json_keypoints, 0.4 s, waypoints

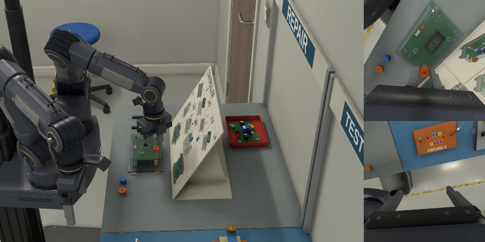R 251 -497 1065, 0 0 -100, 0 -100 0, 110. L 401 -63 938, 0 0 -100, 75 67 0, 26. Base. Camera 596 -1494 2002, -6 83 -55, 100 7 0
{"right": {"points": [250.8, -497.3, 1185.5, 250.9, -432.3, 1065.5, 250.9, -562.3, 1065.4]}, "left": {"points": [401.1, -62.9, 1058.1, 418.1, -48.1, 938.0, 384.1, -78.4, 938.1]}, "base": [0.0, 0.0, 0.000]}

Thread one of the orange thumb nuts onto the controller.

{"right": {"points": [250.7, -497.4, 1185.4, 250.9, -432.4, 1065.4, 250.9, -562.4, 1065.4]}, "left": {"points": [401.2, -62.7, 1052.5, 414.0, -51.7, 932.5, 388.5, -74.5, 932.5]}, "base": [0.2, -0.2, 0.000]}
